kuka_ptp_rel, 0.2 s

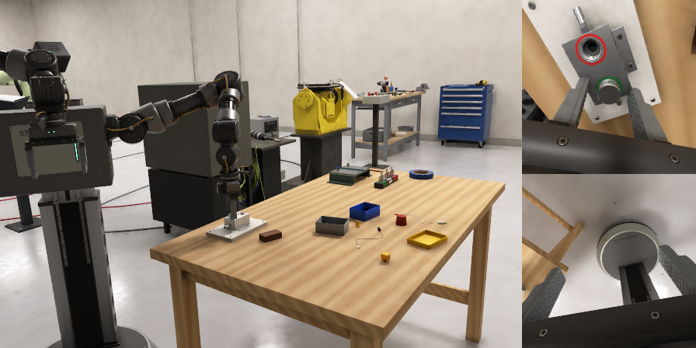R joints 140 -12 -116 87 -54 50 -166, 451 70 316, 0 0 -100, 0 -100 0, 110. L joints 11 112 -41 127 -54 1 -153, 254 564 70, 0 0 -100, 100 0 0, 46. Torso joints 683. Base. Camera 1674 270 553, -94 27 -23, 28 96 -4

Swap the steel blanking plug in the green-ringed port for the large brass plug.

R: PTP_REL {A1 -0.01, A2 -0.06, A3 -0.03, A4 -0.08, A5 0.00, A6 0.04, A7 -0.03}
L: PTP_REL {A1 -0.15, A2 -0.05, A3 0.26, A4 -0.25, A5 -0.20, A6 0.36, A7 -0.11}
L: GRIP(6.4)
